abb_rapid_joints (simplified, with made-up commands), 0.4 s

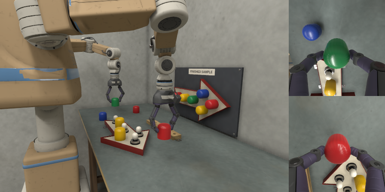R joints 100 26 -113 99 -70 5 -19, 396 -221 124, 1 0 -100, -100 -1 -1, 44, tips 0 -29 145, 0 31 146. L joints 105 50 -117 107 -73 3 -35, 366 358 134, 1 1 -100, 100 0 1, 44, tips 0 30 145, 0 -30 146. Torso joints 564. Base. Camera 56 -773 351, 41 90 -16, 91 -42 0
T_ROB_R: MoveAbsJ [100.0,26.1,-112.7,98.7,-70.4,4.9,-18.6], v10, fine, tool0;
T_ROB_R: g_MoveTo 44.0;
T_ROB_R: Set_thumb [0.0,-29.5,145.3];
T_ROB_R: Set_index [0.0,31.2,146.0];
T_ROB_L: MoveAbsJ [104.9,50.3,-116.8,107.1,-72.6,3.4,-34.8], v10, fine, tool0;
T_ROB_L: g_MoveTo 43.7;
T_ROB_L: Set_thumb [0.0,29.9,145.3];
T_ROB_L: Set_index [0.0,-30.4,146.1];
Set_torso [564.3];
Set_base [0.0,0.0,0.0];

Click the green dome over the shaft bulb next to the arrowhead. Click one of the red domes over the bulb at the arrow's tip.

T_ROB_R: MoveAbsJ [99.1,11.4,-109.8,104.0,-70.4,3.5,1.4], v300, fine, tool0;
T_ROB_R: g_MoveTo 29.6;
T_ROB_R: Set_thumb [0.0,4.5,130.3];
T_ROB_R: Set_index [0.0,-19.0,120.1];
T_ROB_L: MoveAbsJ [103.3,33.1,-114.0,113.2,-70.4,3.1,-11.7], v300, fine, tool0;
T_ROB_L: g_MoveTo 28.9;
T_ROB_L: Set_thumb [0.0,-5.2,130.5];
T_ROB_L: Set_index [0.0,19.8,120.1];
